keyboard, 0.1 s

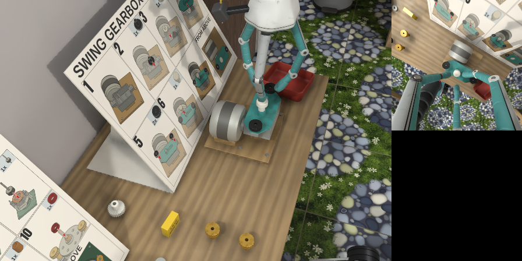R 96 507 548, 0 100 0, 37 0 93, 33, tips 0 -23 200, 20 12 200, -20 12 200. Camera 648, -5 75 66, 100 6 0

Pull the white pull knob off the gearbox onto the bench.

> f7
